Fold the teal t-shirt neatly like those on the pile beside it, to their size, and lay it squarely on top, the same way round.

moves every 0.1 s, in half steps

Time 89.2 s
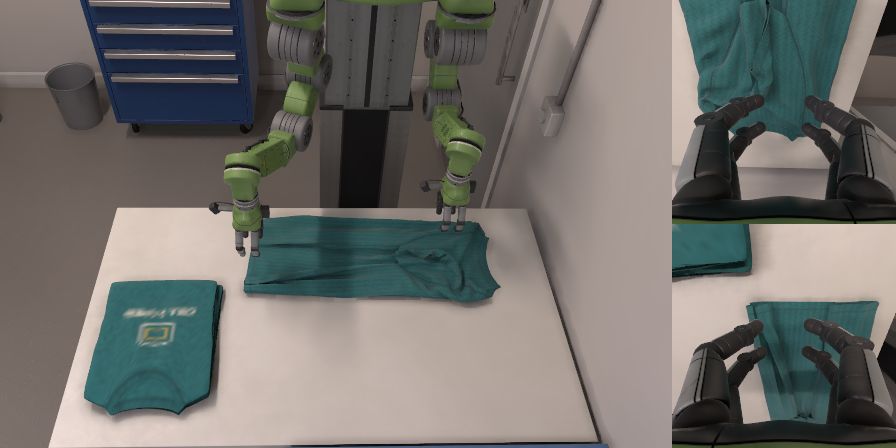C549 R454805498500600500504500600044t518470647i518530647m482530647r482470647e477770566 L581803519500600500498500600044t519530647i518470647m482470647r482530647e580765592

L499500456
L501500446
L503502436
L507504432e501496436
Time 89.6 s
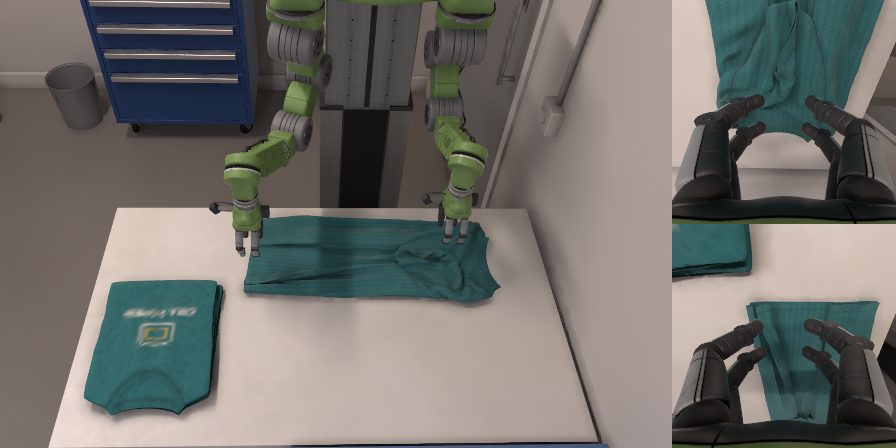C549 R454805498500600500504500600044t518470647i518530647m482530647r482470647e477770566 L581804508500600500498500600044t519530647i518470647m482470647r482530647e580766580

L511506436e501494440
L513506442e503500446
L517508452e503506456
L523510464
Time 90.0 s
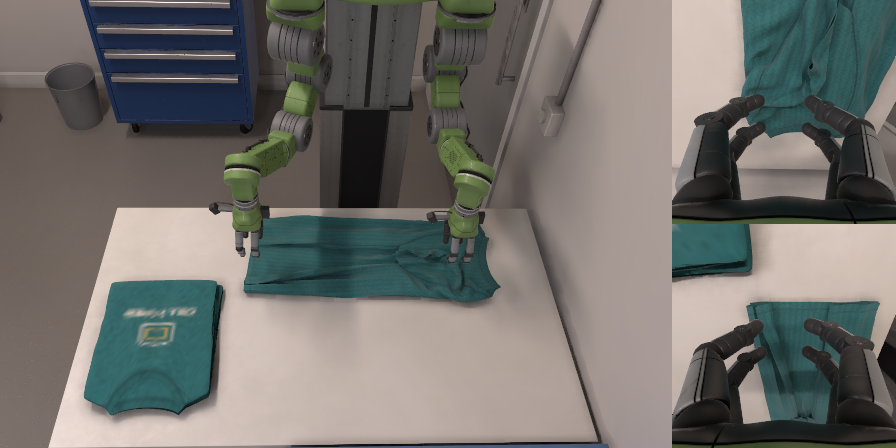C549 R454805498500600500504500600044t518470647i518530647m482530647r482470647e477770566 L584806495500600501498499600044t519530647i518470647m482470647r482530647e581765568

L528514476
L534518485
L542522491
L546528493
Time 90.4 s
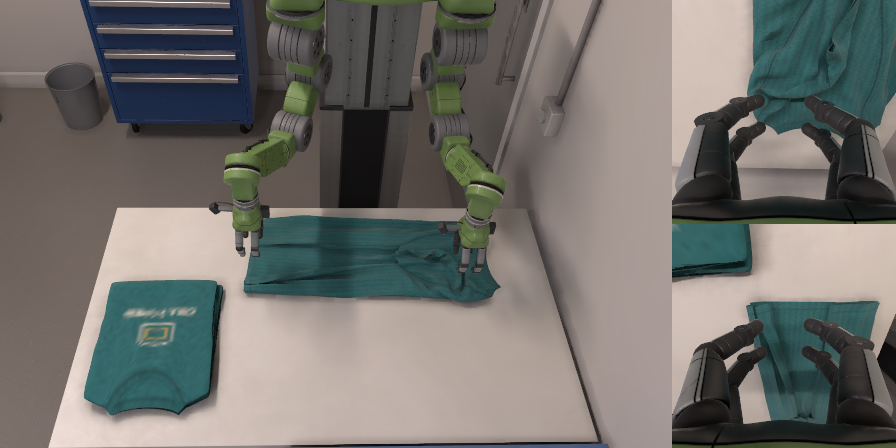C549 R454805498500600500504500600044t518470647i518530647m482530647r482470647e478770566 L591810491500600500498500600044t519530647i518470647m482470647r482530647e582767564

L546528493
L544526495
L536524497
L530518498
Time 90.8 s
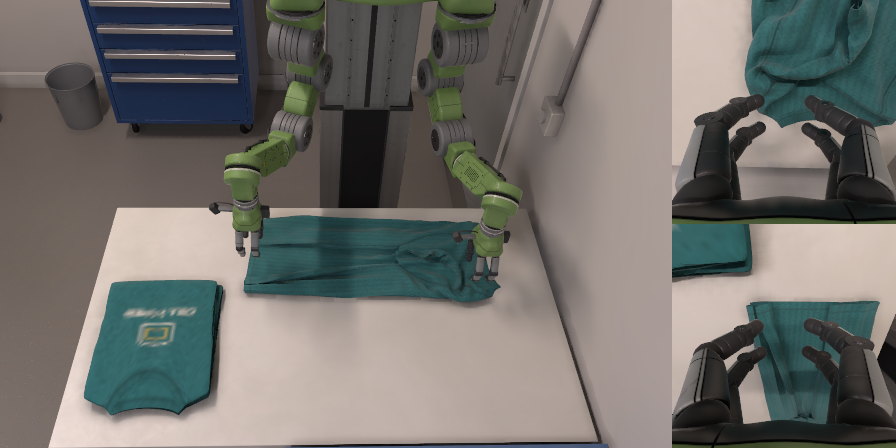C549 R454805498500600500504500600044t518470647i518530647m482530647r482470647e477770566 L600816489500600500498500600044t519530647i518470647m482470647r482530647e584770562

L520510500
L512506500
hold
L502500502
